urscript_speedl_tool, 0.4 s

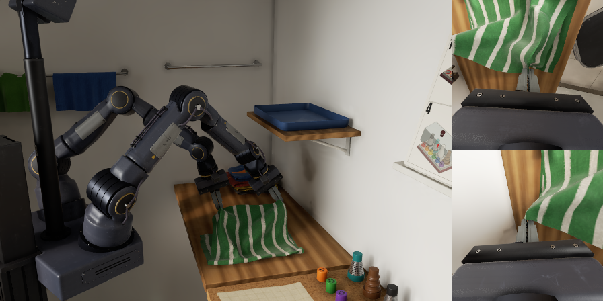R 186 588 1423, 53 83 14, -81 55 -19, 2. L -31 594 1380, 25 97 8, -94 26 -21, 2. Base. Camera 729, 0 27 96, 100 1 0

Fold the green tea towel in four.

speedl(in_tool([0.078, -0.048, -0.073, 0.24, -0.07, -0.01]), a=5) # right
rq_move(255) # right
speedl(in_tool([0.077, -0.023, -0.090, 0.18, -0.08, -0.01]), a=5) # left
rq_move(253) # left
set_base([0.000, 0.000, 0.000])
